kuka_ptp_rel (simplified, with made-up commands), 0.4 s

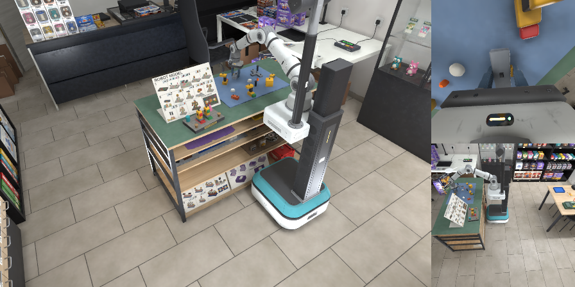R joints -2 57 69 0 54 -122, 737 22 43, 0 0 -100, 83 56 0, 41. Torso joints 500. Base. Camera -994 1189 1120, 66 -36 -65, -51 -86 -4

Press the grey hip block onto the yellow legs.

PTP_REL {A1 -3.69, A2 -10.66, A3 10.00, A4 -0.02, A5 0.53, A6 20.98}
GRIP(30.9)
